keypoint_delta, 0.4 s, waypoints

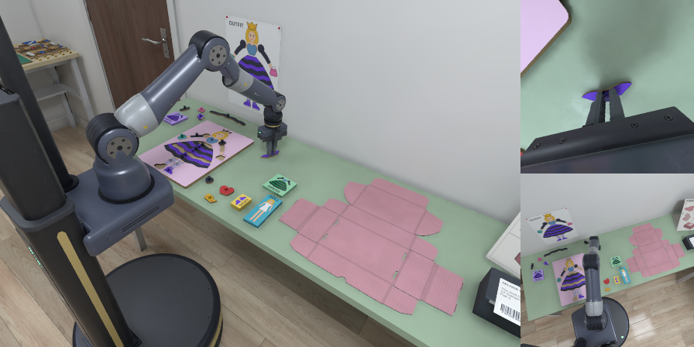R 62 742 1099, 0 100 0, 86 0 51, 10. Base. Camera 763, 1 61 79, 100 -2 0

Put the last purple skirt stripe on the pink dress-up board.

R497478500509499505491499495 B500500500
